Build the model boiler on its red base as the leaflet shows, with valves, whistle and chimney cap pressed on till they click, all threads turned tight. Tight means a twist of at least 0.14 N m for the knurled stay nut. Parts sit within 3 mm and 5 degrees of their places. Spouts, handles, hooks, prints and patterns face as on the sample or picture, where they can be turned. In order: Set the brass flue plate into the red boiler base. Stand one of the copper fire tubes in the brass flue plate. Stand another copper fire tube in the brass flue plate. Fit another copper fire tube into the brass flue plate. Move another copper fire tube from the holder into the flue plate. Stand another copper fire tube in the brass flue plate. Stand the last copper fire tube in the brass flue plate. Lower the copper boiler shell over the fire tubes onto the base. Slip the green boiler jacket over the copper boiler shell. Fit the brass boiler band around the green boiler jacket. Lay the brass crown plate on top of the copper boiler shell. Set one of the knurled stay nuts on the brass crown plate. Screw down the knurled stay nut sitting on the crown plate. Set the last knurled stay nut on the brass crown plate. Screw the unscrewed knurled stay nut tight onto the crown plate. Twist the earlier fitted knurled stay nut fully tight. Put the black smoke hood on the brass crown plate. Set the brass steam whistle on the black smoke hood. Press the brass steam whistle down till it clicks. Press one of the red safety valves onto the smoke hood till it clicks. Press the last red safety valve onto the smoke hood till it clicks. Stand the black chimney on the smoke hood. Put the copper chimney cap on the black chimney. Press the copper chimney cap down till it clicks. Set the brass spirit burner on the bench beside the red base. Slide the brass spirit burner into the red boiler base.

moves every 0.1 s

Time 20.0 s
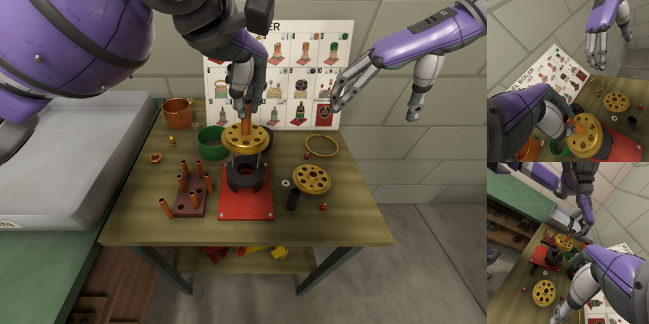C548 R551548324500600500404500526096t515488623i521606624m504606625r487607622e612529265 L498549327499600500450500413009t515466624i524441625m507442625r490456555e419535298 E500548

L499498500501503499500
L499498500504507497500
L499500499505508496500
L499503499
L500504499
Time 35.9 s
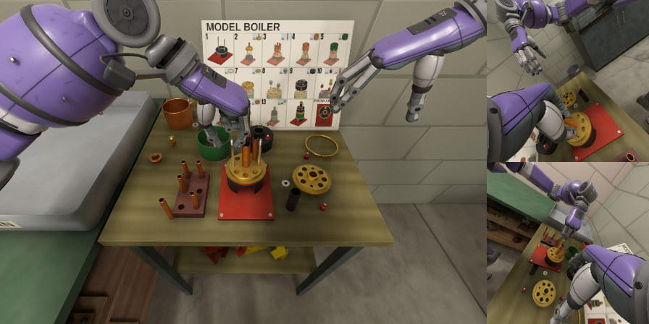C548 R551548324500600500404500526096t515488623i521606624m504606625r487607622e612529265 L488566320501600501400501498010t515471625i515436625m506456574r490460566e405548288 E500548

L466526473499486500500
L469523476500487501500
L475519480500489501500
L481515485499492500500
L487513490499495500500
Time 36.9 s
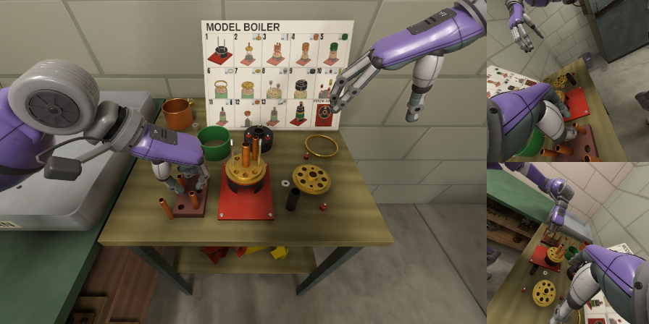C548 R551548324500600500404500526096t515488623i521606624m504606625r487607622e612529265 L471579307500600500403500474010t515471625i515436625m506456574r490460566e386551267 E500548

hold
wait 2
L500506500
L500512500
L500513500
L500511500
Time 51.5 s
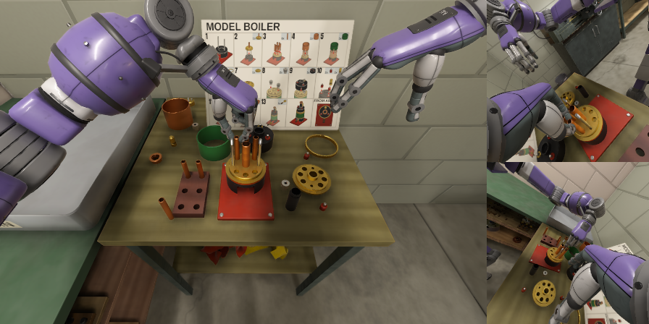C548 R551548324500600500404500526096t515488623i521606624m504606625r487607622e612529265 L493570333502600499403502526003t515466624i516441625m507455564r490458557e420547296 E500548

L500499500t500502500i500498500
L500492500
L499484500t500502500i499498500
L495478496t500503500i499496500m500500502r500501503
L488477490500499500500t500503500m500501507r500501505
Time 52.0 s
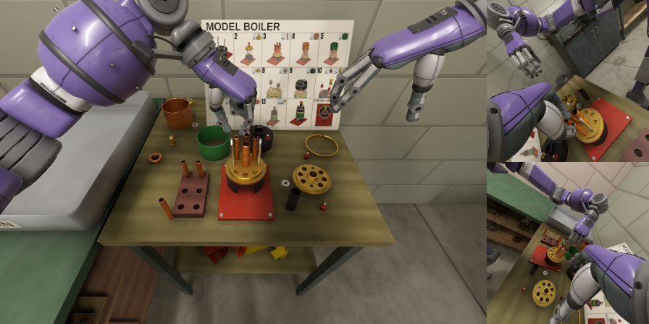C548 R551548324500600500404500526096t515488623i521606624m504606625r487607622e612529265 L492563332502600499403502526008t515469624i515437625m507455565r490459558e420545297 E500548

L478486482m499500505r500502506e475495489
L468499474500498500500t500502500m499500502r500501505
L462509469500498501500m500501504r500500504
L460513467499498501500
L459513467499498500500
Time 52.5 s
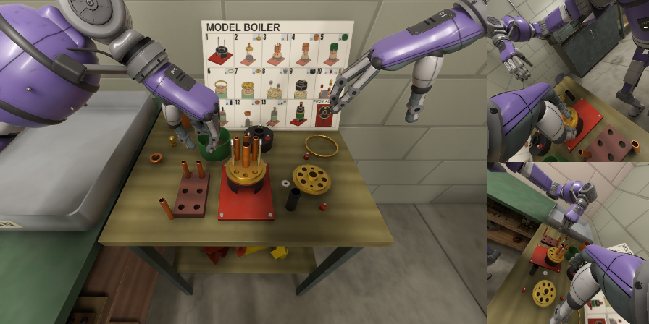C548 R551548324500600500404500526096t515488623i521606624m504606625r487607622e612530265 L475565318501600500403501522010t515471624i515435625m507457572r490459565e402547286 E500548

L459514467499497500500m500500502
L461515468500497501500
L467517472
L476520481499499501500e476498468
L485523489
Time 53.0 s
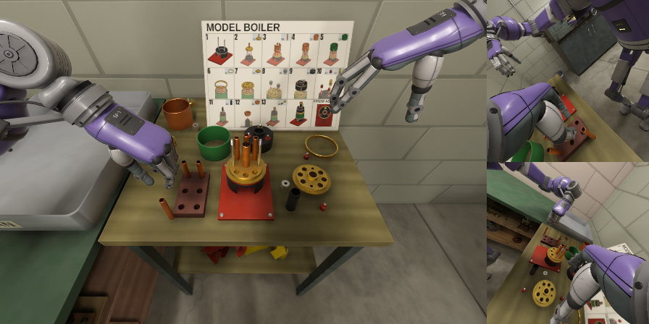C548 R551548324500600500404500526096t515488623i521606624m504606625r487607622e612530265 L458574305500600500402500519010t515471624i515435625m507457574r490459565e384549267 E500548

L493521495500499500500
L498516498
L500508499
L500503500
L500501500
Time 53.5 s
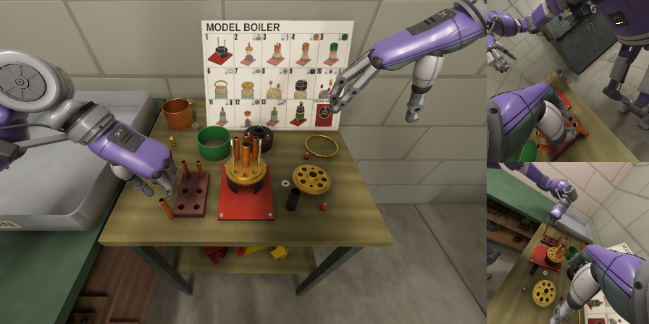C548 R551548324500600500404500526096t515488623i521606624m504606625r487607622e612530265 L457579303500600500402500518010t515471624i515435625m507457574r490459566e382550262 E500548

hold
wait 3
L500506500
L500511499
L499513499
L499510500500499501500
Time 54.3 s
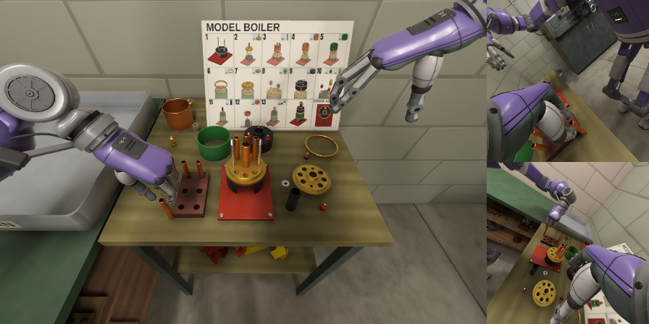C548 R551548324500600500404500526096t515488623i521606624m504606625r487607622e612530265 L457583303500600500402500518010t515471624i515435625m507457574r490459566e382551262 E500548

L500506500
L500502500500500500500t500499500i500502500
L500500500500501500500t500497500i500504500
hold
L500500500500501500500t500497500i500504500
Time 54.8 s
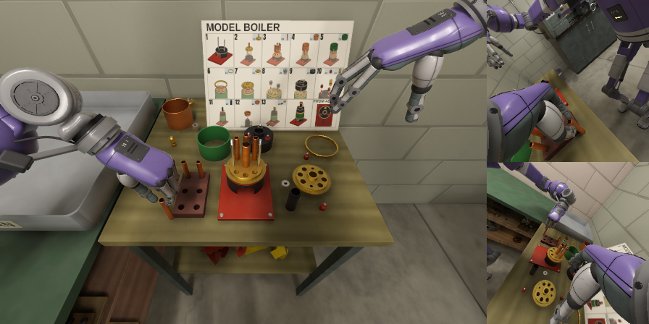C548 R551548324500600500404500526096t515488623i521606624m504606625r487607622e612530265 L457584303500600500402500518006t515469624i515439625m507457574r490459566e382551261 E500548

Lt500497500i500504500
Li500504500
Lt500497500i500505500
Lt501500500i500501499
Lt501496499i501505498m500500499r500500499
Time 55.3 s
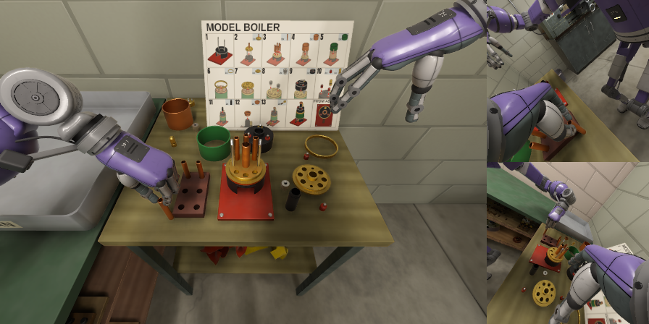C548 R551548324500600500404500526096t515488623i521606624m504606625r487607622e612530265 L457584303500600500402500519003t515467624i516442625m507457574r490459565e382551262 E500548

L500499500t501493498i501507497m500500497r500500497
L501491500i501506498
L503482501t500493498i501506498m500500497r500500497
L511479506m500500497r500500497
L521481512m500500497
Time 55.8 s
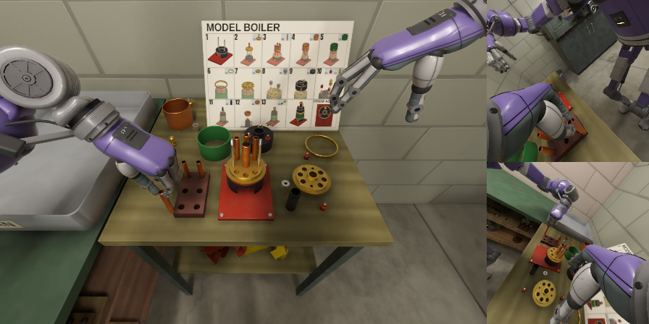C548 R551548324500600500404500526096t515488623i521606624m504606625r487607622e612530265 L460578305500600500402500519001t515466624i516443625m507457569r490459561e384550265 E500548

L533482519m500500497r500499497
L543480524500499500500
L548479525m500500497r500499497e539495544
L547480525e540491540
L542482523e539490534
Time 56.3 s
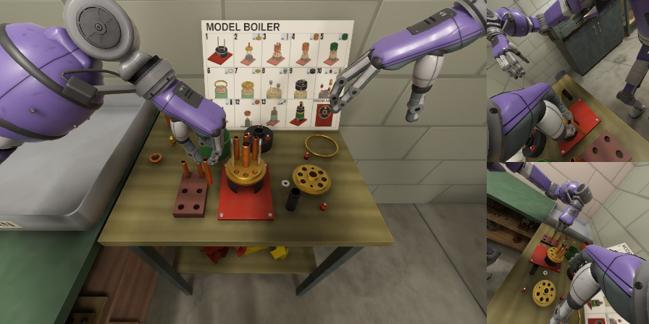C548 R551548324500600500404500526096t515488623i521606624m504606625r487607622e612529265 L481568316499600499402500518001t514466624i516443625m507456565r490458557e401549285 E500548

L536484520t502493498m500499498r500499499e534491526
L529489515
L521495511
L512503506
L505508503
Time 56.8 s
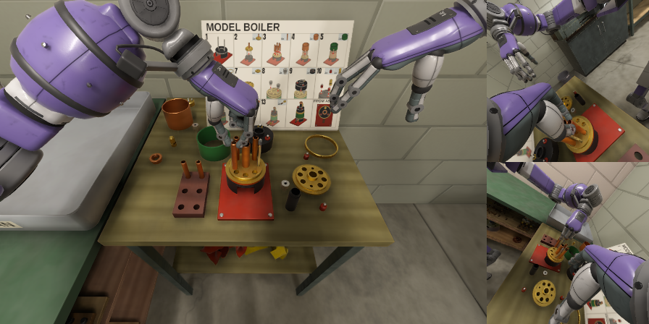C548 R551548324500600500404500526096t515488623i521606624m504606625r487607622e612529265 L493565323500600500402500518001t515466624i516443625m507455564r490457556e414546294 E500548

L501508501
hold
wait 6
L501500499
L501501499499500500500
L501503499
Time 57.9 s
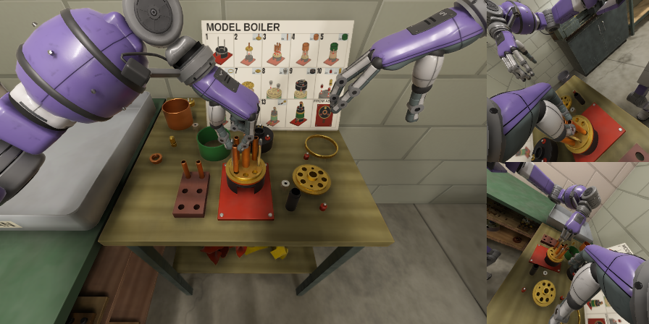C548 R551548324500600500404500526096t515488623i521606624m504606625r487607622e612529265 L493567322500600500402500518001t515466624i516443625m507455564r490457556e414548293 E500548

L500504500
L500505500
L500505500
L500505500
L500504500
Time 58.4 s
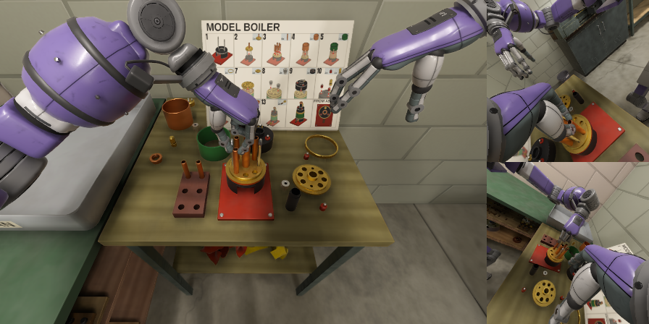C548 R551548324500600500404500526096t515488623i521606624m504606625r487607622e612529265 L493569322500600499402500518001t515466624i516443625m507455564r490457556e414549293 E500548

L500504500
L500503500
L500502500
hold
hold
Lt501497499i500503499
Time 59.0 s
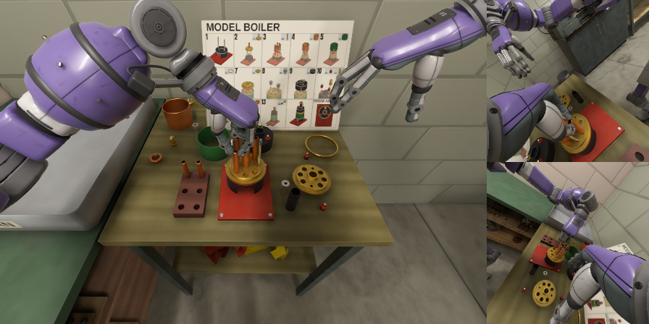C548 R551548324500600500404500526096t515488623i521606624m504606625r487607622e612529265 L493570322500600499402500518001t515466624i516443625m507455564r490457556e414550293 E500548

L499501501t500501500i500501500
Li500499500
Lt500501500i500498500
L499500500
L499498500
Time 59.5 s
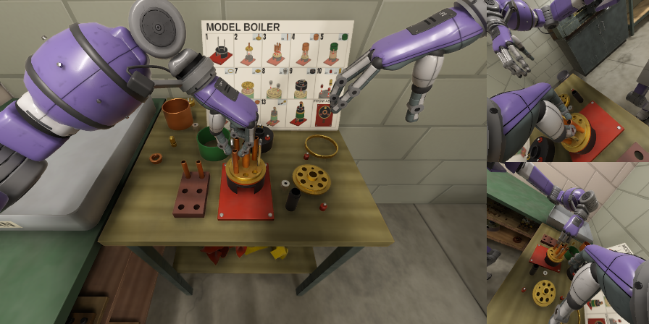C548 R551548324500600500404500526096t515488623i521606624m504606625r487607622e612529265 L493571323500600499402500518004t515468624i516441625m507455564r490457556e413550293 E500548

L500491500500499500500
L499483500500497500500t500502500i499498500
L495478501500491500500i499496500m500500502r500501501
L489479502500484500500t500502500i499496500m500501505r500501505
L482487505500481500500t500502500i499497500m500501504r500501505
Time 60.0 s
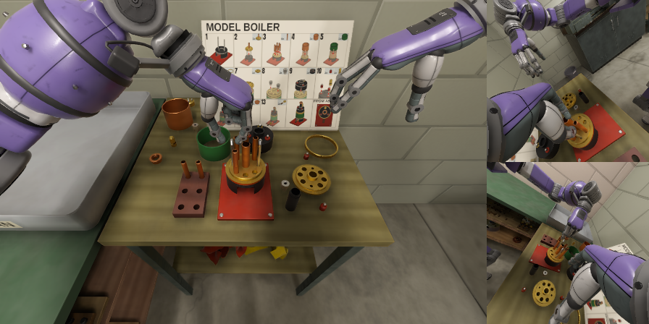C548 R551548324500600500404500526096t515488623i521606624m504606625r487607622e612529265 L490562323500600499400500502008t515470624i515437625m507456567r490458559e411546292 E500548

L477496506500481500500i500498500m500502505r500501506
L474504507500480500500m499502504r500501505e474499483
L474507507501480500500r500501504e473498481
L476511506500481500500m500500502e476501481
L478514505500481500500
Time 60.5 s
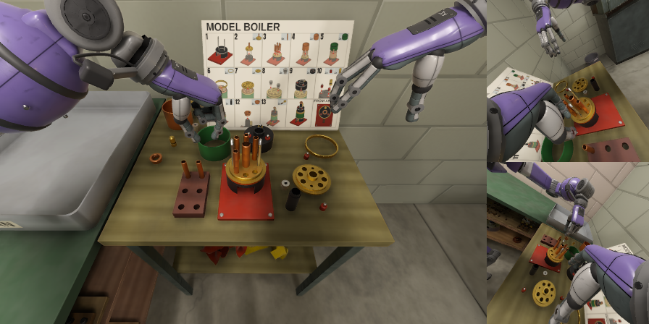C548 R551548324500600500404500526096t515488623i521606624m504606625r487607622e612529265 L477565327500600499405500468009t515471624i515435625m507458572r490460566e399545284 E500548

L481519505500481500500
L485521504500481500500m500499501
L490524502500481500500
L493525501500482500500m499499501
L497521501500487500500m499499501
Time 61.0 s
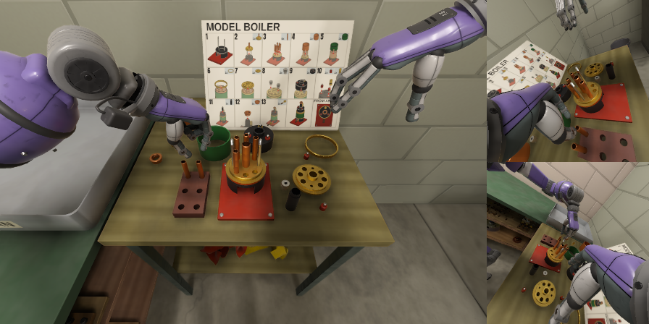C548 R551548324500600500404500526096t515488623i521606624m504606625r487607622e612529265 L471576328500600499421500439009t515471624i515435625m506457573r490460566e392549276 E500548

L499515500500492501500m500499501
L500508500
L500503500
hold
hold
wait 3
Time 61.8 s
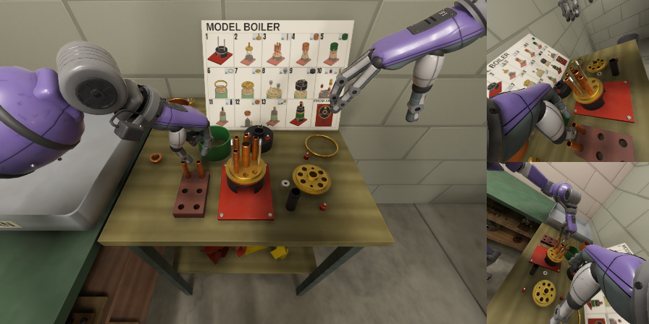C548 R551548324500600500404500526096t515488623i521606624m504606625r487607622e612529265 L471579328500600499423499436010t515471624i515435625m507457574r490460566e392551275 E500548

L500505500
L500511500501500499500
L500513500
L500511500
hold
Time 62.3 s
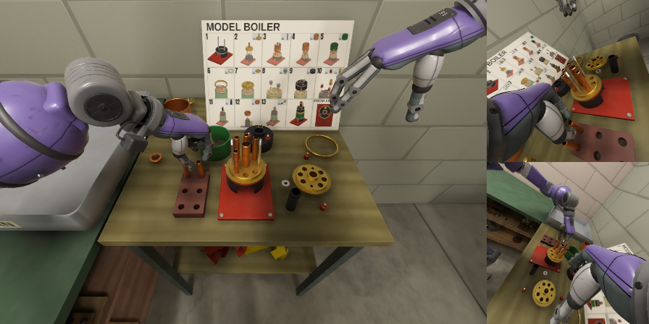C548 R551548324500600500404500526096t515488623i521606624m504606625r487607622e612529265 L471584328500600500423501436010t515471624i515435625m507457574r490460566e391553274 E500548

Lt501499500i500501500
L500500500t500497501i500504501
L500500500500501500500
Lt500496500i500506500
Lt500495500i501507500
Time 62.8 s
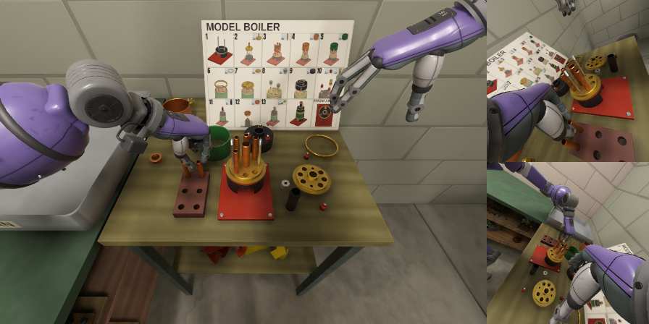C548 R551548324500600500404500526096t515488623i521606624m504606625r487607622e612529265 L471584328500600500423501436003t515467624i516441626m507456574r490460566e391553273 E500548

Lt500495500i501507500
Lt500499500i500504499
Lt501495498i501507497m500500499r500500499
Lt501491497i502509496m500500497r500500497
L500499500i501508497
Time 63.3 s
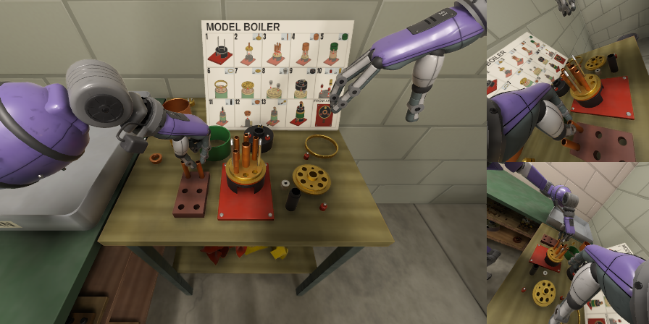C548 R551548324500600500404500526096t515488623i521606624m504606625r487607622e612529265 L471584328500600500423501436001t515466624i516444626m507456572r490460564e391553273 E500548

L500491500t501490497i501509497m500500497r500500497
L500481500t501491497m500500497r500500497
L501466500500501500500m500500497
L504455499t501492498m500500497r500500497
L510449497500502500500e508476517
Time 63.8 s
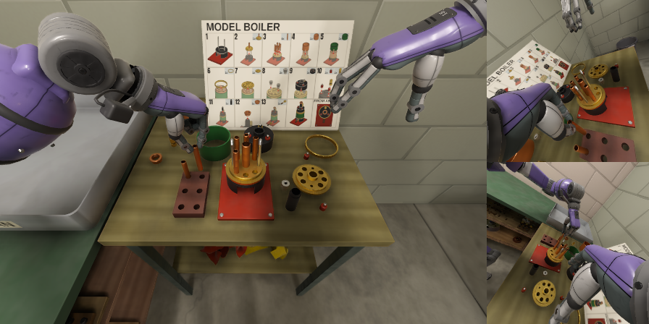C548 R551548324500600500404500526096t515488623i521606624m504606625r487607622e612529265 L472569328501600500422501437001t515466624i516444626m507456567r490459559e392548277 E500548

L517448495500502500500m500500497r500499498
L525451493500502500500
L533456491500502500500
L537465489500502500500m500499498r500499499
L537475489500502500500
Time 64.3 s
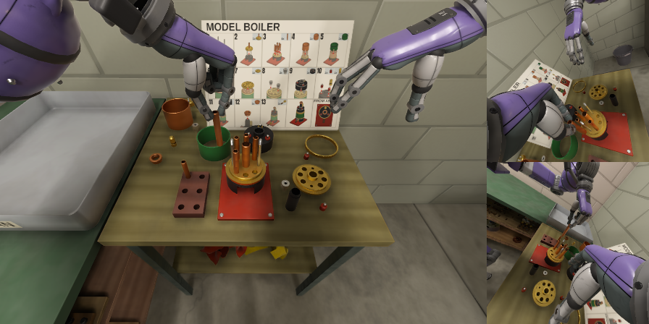C548 R551548324500600500404500526096t515488623i521606624m504606625r487607622e612529265 L487547323501600501420501440001t515466624i516444626m507455564r490458557e403537289 E500548

L533493491
L528509493500501500500
L520526495500501500500
L512537497500502500500
L506539498
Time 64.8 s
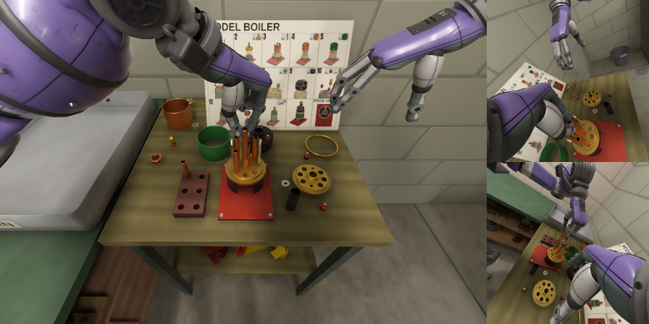C548 R551548324500600500404500526096t515488623i521606624m504606625r487607622e612529265 L498557321500600500418500442002t515466624i516444626m507455564r490458557e412539294 E500548

L502533499
L500524500
L499516500
L500508500
hold
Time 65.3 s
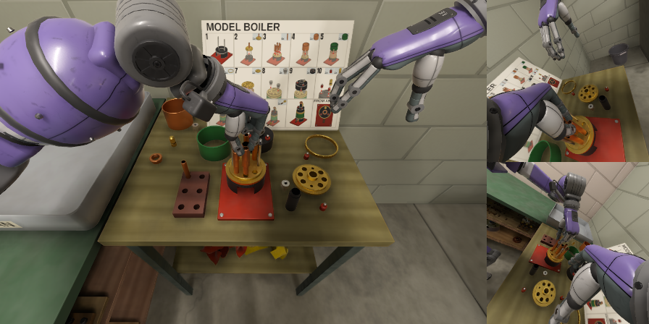C548 R551548324500600500404500526096t515488623i521606624m504606625r487607622e612529265 L498566320500600501418500442002t515466624i516444626m507455564r490458557e410546292 E500548

hold
hold
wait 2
Lt502491498i501508498
hold
hold
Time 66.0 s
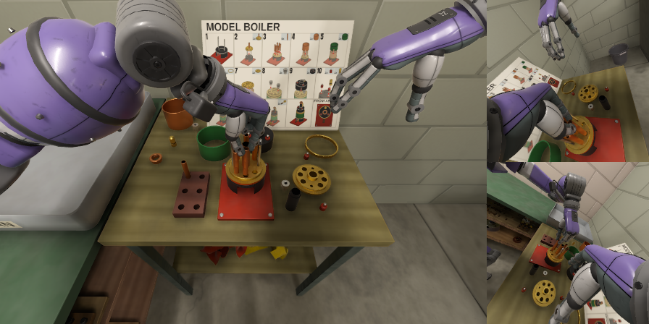C548 R551548324500600500404500526096t515488623i521606624m504606625r487607622e612529265 L498566320500600500418500442001t515465625i516443626m507455564r490458557e410546292 E500548

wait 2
L500502500
L500504501499500501500e499498500
L500505501
L500505500
L500505499
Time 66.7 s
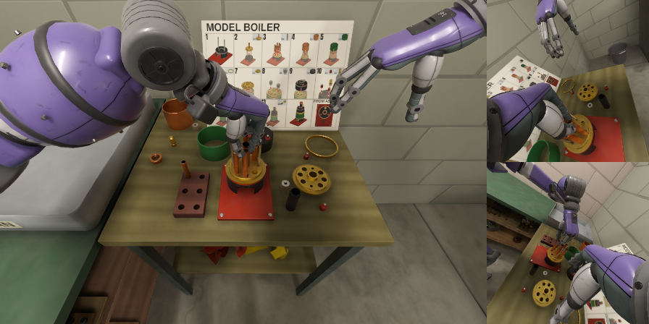C548 R551548324500600500404500526096t515488623i521606624m504606625r487607622e612530265 L498568321499600500418499442001t515465625i516443626m507455564r490458557e410546292 E500548

L500505500
L500505500
L500505500
hold
hold
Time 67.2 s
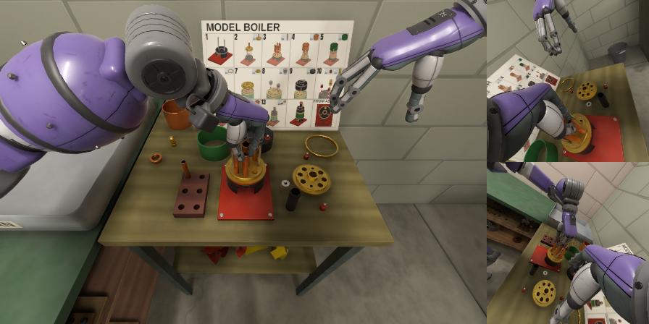C548 R551548324500600500404500526096t515488623i521606624m504606625r487607622e612530265 L498570321499600500418499442001t515466625i516443626m507455564r490458557e410548291 E500548

L499501500t501493498i501507498
L498501499t500498499i500502499
Lt500501500i500499500
Lt500501500i500499500
Lt500502500i500498500
Lt500502500i499498500
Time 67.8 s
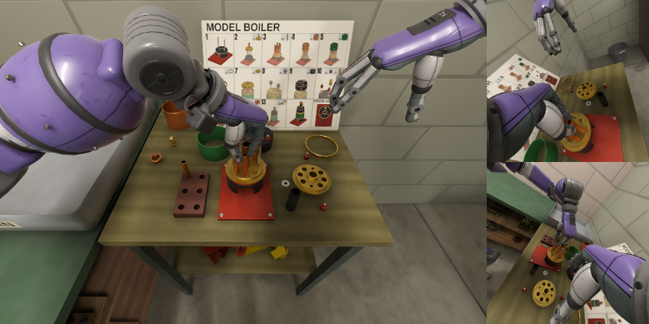C548 R551548324500600500404500526096t515488623i521606624m504606625r487607622e612530265 L498570320499600500418499442004t515468625i516442626m507455564r490458557e409548291 E500548

Lt500504500i499494500m500500502r500501501
Lt500502500i499496500m500502504r500501505
Lt500499500i500498499m500501503r500502506
L500498500m500502505r500501506
L500491500500501500500t500499500m500502504
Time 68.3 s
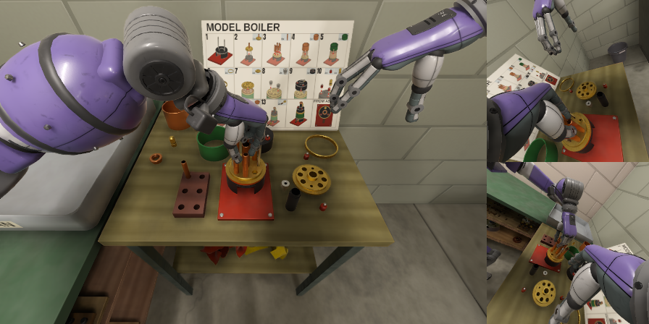C548 R551548324500600500404500526096t515488623i521606624m504606625r487607622e612530265 L498570320499600500418499442007t515469625i515438625m507457568r490460563e409548291 E500548

L498482501t500502500i500498500m500501504r500500502
L491477502500503500500i500497500
L482477504500505500500m499499502r500500501
L467488508500507500500
L455500511500508500500m500499502
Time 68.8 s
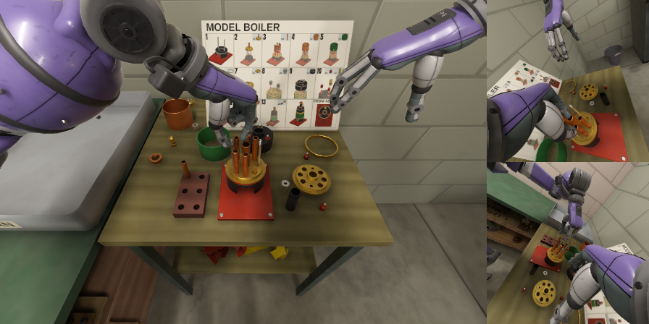C548 R551548324500600500404500526096t515488623i521606624m504606625r487607622e612529265 L491561322499600500415499448010t515471625i516435625m506457573r490460566e405543289 E500548

L446508513500508499500
L447511512500508499500
L453519511500508500500
L463526509500508500500
L475531506500507500500e488508484
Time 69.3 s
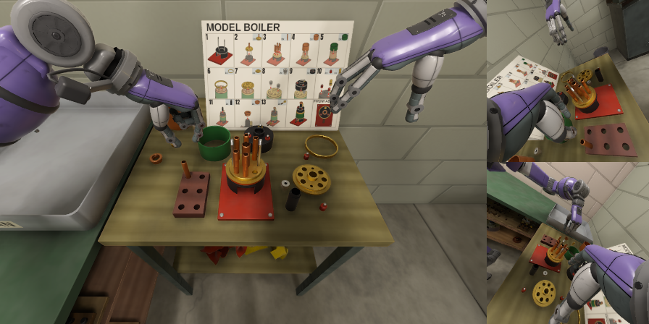C548 R551548324500600500404500526096t515488623i521606624m504606625r487607622e612530265 L466569328501600500408501461010t515471625i516435625m507457574r490460566e391547276 E500548

L486530503500506500500e493507489
L495524501
L499516500500502501500
L500509500
hold
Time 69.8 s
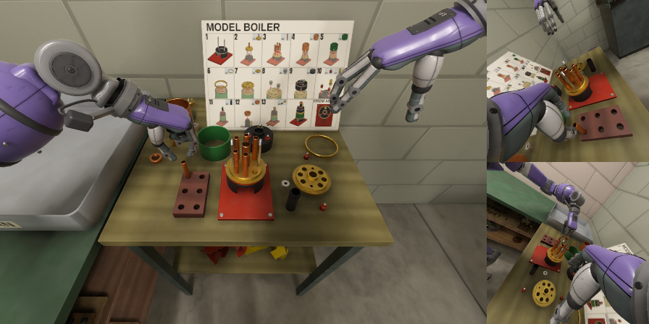C548 R551548324500600500404500526096t515488623i521606624m504606625r487607622e612529265 L462579328500600500406500466010t515471625i516435625m507457574r490460566e389550272 E500548

L500500500
hold
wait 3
L500505500
L500511499
L500513499
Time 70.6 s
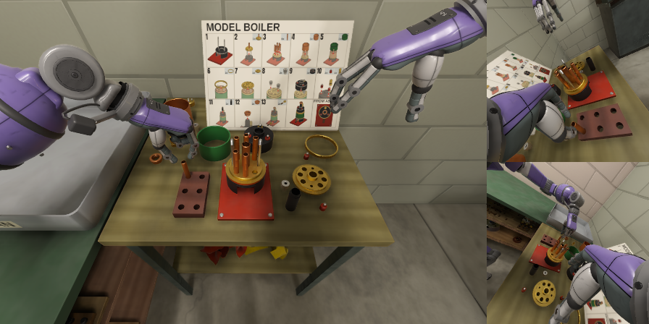C548 R551548324500600500404500526096t515488623i521606624m504606625r487607622e612529265 L463582328500600500406500466010t515471625i516435625m507457574r490460566e389551272 E500548

L500510499
L500506500
Lt500496500i500502500
Lt500494500i500504500
Lt500494500i500505500
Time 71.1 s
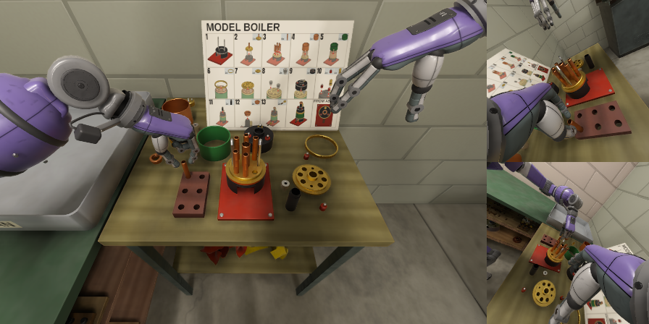C548 R551548324500600500404500526096t515488623i521606624m504606625r487607622e612529265 L462584328500600500406500466006t515468625i516436625m507457574r490460566e389552271 E500548

Lt500495500i500505500
Lt500495500i500505500
Lt500499500
Lt501495498i501504498m500500499
Lt501491497i502508497m500500497r500500497
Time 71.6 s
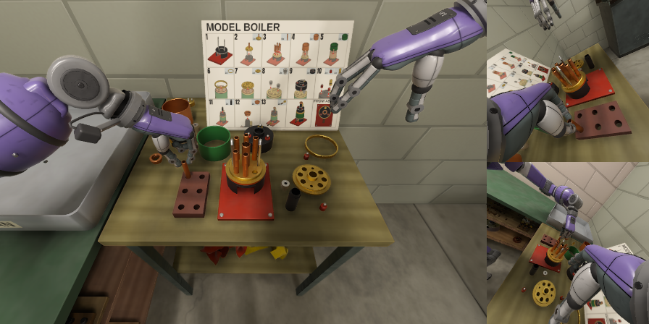C548 R551548324500600500404500526096t515488623i521606624m504606625r487607622e612529265 L462584328500600500406500466001t515464625i516441626m507457574r490460566e389552271 E500548

hold
L500499500i501508498m500500497r500500497
L500491500m500500497r500500497
L501481499m500500497
L508473494500501500500m500500497r500500497
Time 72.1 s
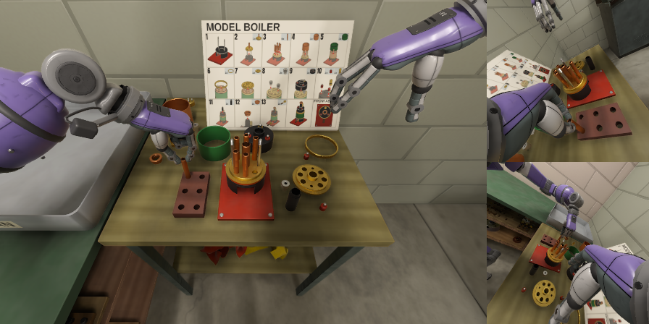C548 R551548324500600500404500526096t515488623i521606624m504606625r487607622e612529265 L463581328500600500406500466000t515463625i516441626m507456569r490460561e389551272 E500548

L516470487500503500500
L525471480500509500500m500500497r500499497
L531474476500515500500
L536477474500519500500
L538478476500519500500m500499498r500499499
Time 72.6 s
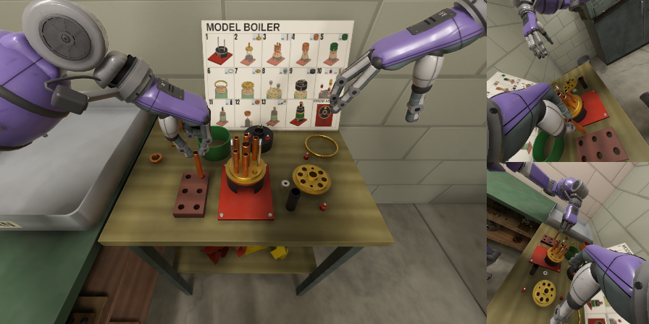C548 R551548324500600500404500526096t515488623i521606624m504606625r487607622e612529265 L475567318500600500401500484000t515463625i516441626m507456565r490459557e395547280 E500548

L541480479499520499500e530493528
L543483485499519500500e534491529
L545487493500519500500
L545491501500518500500
L535498512500514499500
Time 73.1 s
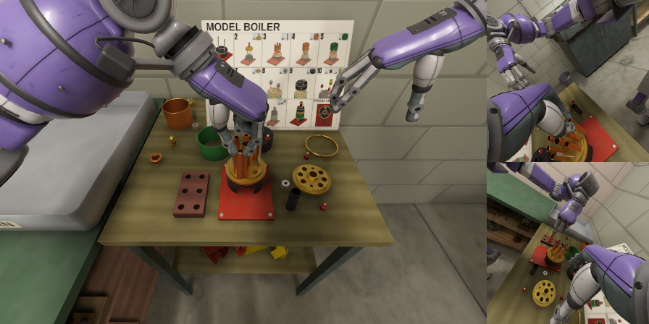C548 R551548324500600500404500526096t515488623i521606624m504606625r487607622e612529265 L497559312500600500402500518000t515463625i516441626m507455564r490458557e414544294 E500548

L522504520500509499500
L510510524
L503514522
L500516515
L499514506
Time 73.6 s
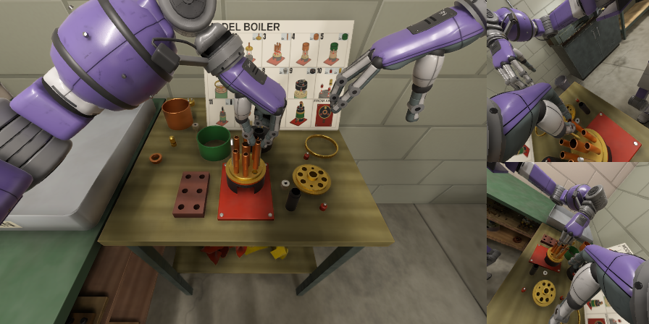C548 R551548324500600500404500526096t515488623i521606624m504606625r487607622e612529265 L503564322500600500403501526000t515463625i516441626m507455564r490458557e423545298 E500548

L499508501
hold
L500500500
hold
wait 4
L499500501500500499500
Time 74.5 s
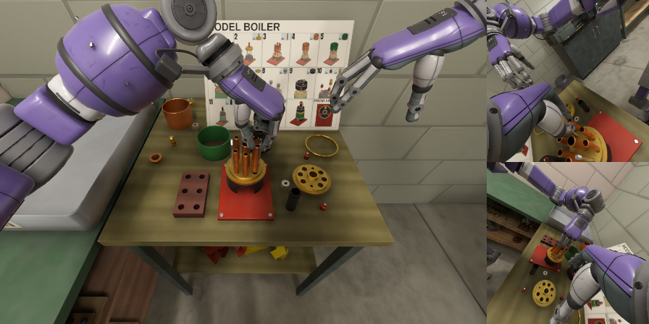C548 R551548324500600500404500526096t515488623i521606624m504606625r487607622e612529265 L503566322501600500403501526000t515463625i516441626m507455564r490458557e422546297 E500548

L498501501
L499503501499500499500
L500504500
L500505500
L500505500
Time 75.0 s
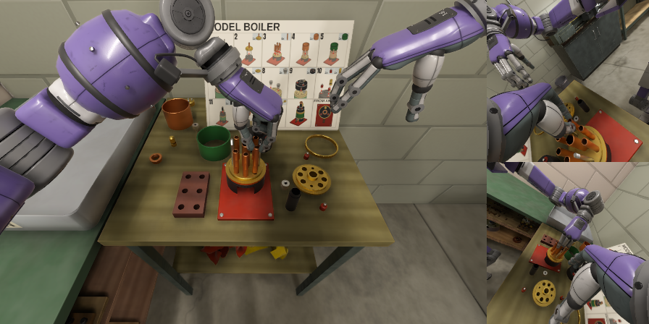C548 R551548324500600500404500526096t515488623i521606624m504606625r487607622e612529265 L503567323502600499403502526000t515463625i516441626m507455564r490458557e422548297 E500548

L500505500
L500505500
L500505500
L500504500
hold
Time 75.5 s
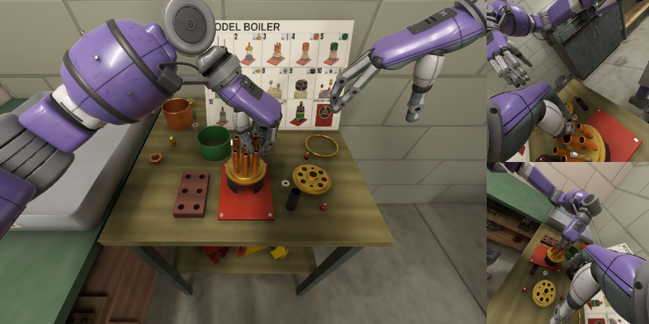C548 R551548324500600500404500526096t515488623i521606624m504606625r487607622e612529265 L503570323502600499403502526000t515463625i516441626m507455564r490458557e422549296 E500548

hold
Lt501494498i501506498
Lt500498499i500502499
Lt500501500i500499500
Lt500501500i500499500
Lt500502500i500498500
Lt500502500i500498500
Lt500503500i499497500
Li500499500
hold
